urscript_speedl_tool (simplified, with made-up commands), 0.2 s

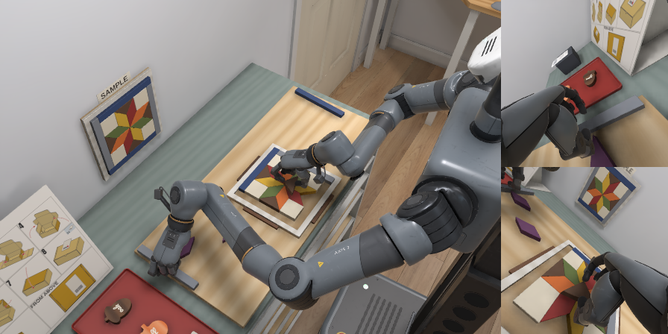R 124 1108 852, -2 100 -1, -88 -1 47, 17, tips 17 23 108, 26 68 109, 6 45 64, -14 42 56. L -207 1137 596, 1 100 0, 44 0 90, 15, tips 17 -25 108, 26 -68 109, 6 -44 75, -13 -41 67. Camera 1181, 1 77 63, 100 -1 0

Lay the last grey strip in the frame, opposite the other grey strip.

right: speedl(in_tool([-0.019, -0.154, 0.032, -0.02, 0.00, 0.79]), a=5)
right: rq_move(251)
right: set_thumb([0.000, 0.000, 0.000])
right: set_index([0.000, 0.000, 0.000])
right: set_middle([0.000, 0.000, 0.000])
right: set_ring([0.000, 0.000, 0.000])
left: speedl(in_tool([0.000, 0.000, 0.000, 0.00, 0.00, 0.00]), a=5)
left: rq_move(216)
left: set_thumb([0.000, 0.000, 0.000])
left: set_index([0.000, 0.000, 0.000])
left: set_middle([0.000, 0.000, 0.000])
left: set_ring([0.000, 0.000, 0.000])
